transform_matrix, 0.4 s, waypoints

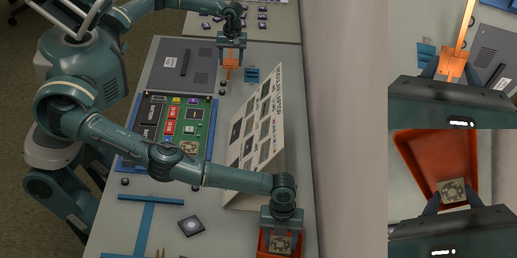R 654 -361 30, 9 -2 -100, 99 -7 9, 58. L 457 442 79, 2 -1 -100, -100 -2 -2, 61. Base. Camera 517 -1331 1220, -8 76 -64, 99 12 2
right matrix: 0.074 0.993 0.087 0.654 0.997 -0.073 -0.023 -0.361 -0.016 0.089 -0.996 0.030; gripper: 0.058
left matrix: 0.018 -1.000 0.020 0.457 -1.000 -0.019 -0.008 0.442 0.008 -0.019 -1.000 0.079; gripper: 0.061
base: 0.000 0.000 0.000

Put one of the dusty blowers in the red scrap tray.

right matrix: 0.075 0.993 0.096 0.654 0.997 -0.073 -0.021 -0.361 -0.014 0.097 -0.995 0.016; gripper: 0.055
left matrix: 0.018 -1.000 0.020 0.457 -1.000 -0.019 -0.008 0.442 0.008 -0.020 -1.000 0.080; gripper: 0.051
